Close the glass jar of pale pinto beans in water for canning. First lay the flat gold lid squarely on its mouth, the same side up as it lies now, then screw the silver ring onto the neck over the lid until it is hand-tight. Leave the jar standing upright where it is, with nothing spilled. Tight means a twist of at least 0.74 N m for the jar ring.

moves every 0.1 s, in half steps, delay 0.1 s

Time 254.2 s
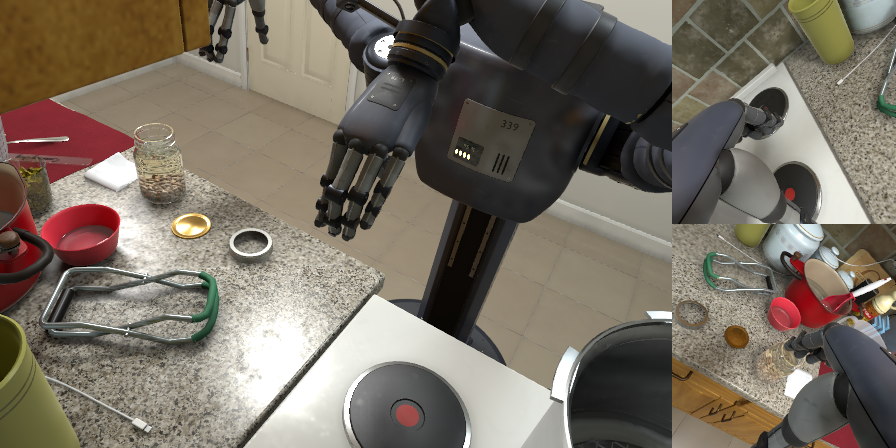C540 R465574456500600500444500417096t515488623i521606624m504606625r487607622l472604602e495565544 L511575357500600500556500583096t515512623i521394624m504394625r487393622l472396602e597546345

hold
Rm500498500
Ri498500500m500481499r500489501l500498501
Ri496500500m500456485r500458494l502476507
Ri495500500m502445462r502437467l506446496
Rm502458456r503449447l507439468
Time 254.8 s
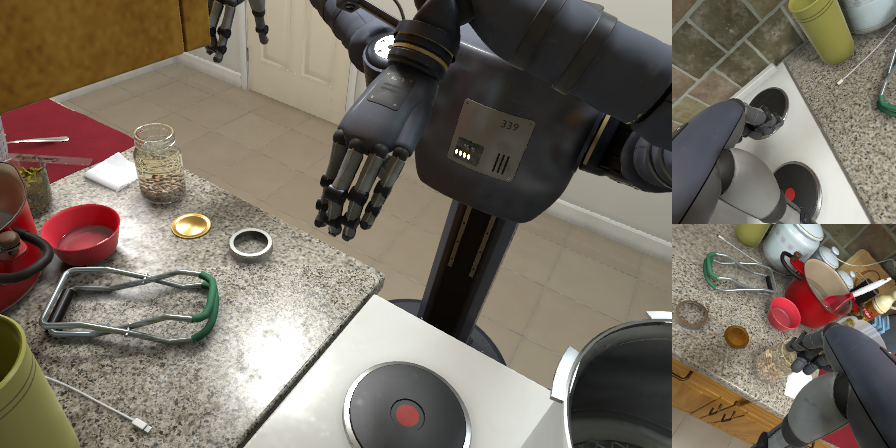C540 R465574456500600500444500417086t515488623i518605624m504573618r487578620l473590608e495565544 L511575357500600500556500583096t515512623i521394624m504394625r487393622l472396602e597546345

Ri498500500m502482469r502476456l505461455
Rr501496479l501489465
Rm500499494l500501483
Rt500501500i500499500m500500495r500501495
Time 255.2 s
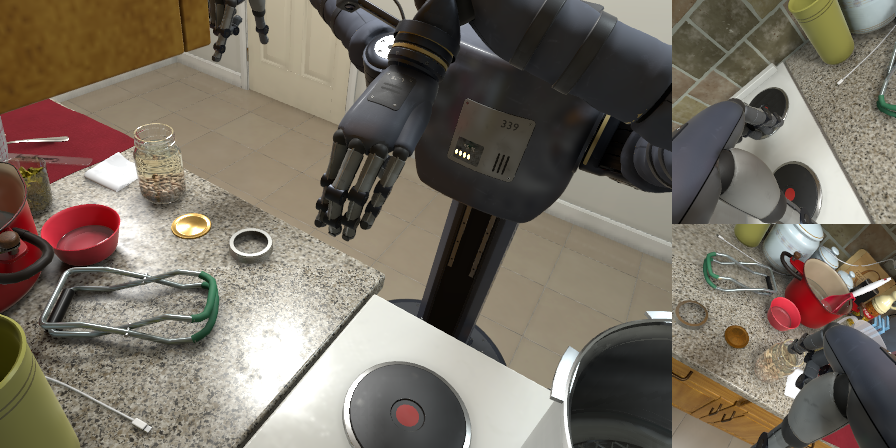C540 R465574456500600500444500417072t515488623i516605624m506544579r490539570l478539564e495565544 L511575357500600500556500583096t515512623i521394624m504394625r487393622l472396602e597546345

R494516481t500509501i500491501r500501496l501500497
R483542453500502500500t500513501i500488501
R473562435500504500500t500514499i499485495
R472566429t500511496i499493500
